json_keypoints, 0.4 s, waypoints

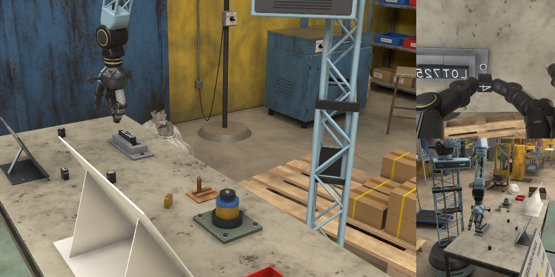R 669 173 108, 4 -4 -100, 75 -65 6, 16, tips 0 -22 175, 30 97 175, 0 18 177, -30 99 175. Camera -113 1720 651, 25 -90 -35, -96 -27 0
{"arm": {"points": [663.7, 177.7, 227.9, 654.8, 184.8, 107.1, 682.3, 161.1, 109.2], "thumb": [0.0, -21.7, 175.0], "index": [30.3, 97.3, 175.1], "middle": [0.0, 17.9, 177.0], "ring": [-30.3, 98.7, 175.0]}}

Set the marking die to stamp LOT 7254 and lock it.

{"arm": {"points": [625.2, 205.2, 228.1, 620.1, 206.3, 107.7, 641.5, 203.1, 108.7], "thumb": [0.0, -9.9, 170.7], "index": [30.3, 94.9, 175.9], "middle": [0.0, -0.3, 169.1], "ring": [-30.3, 94.8, 176.2]}}
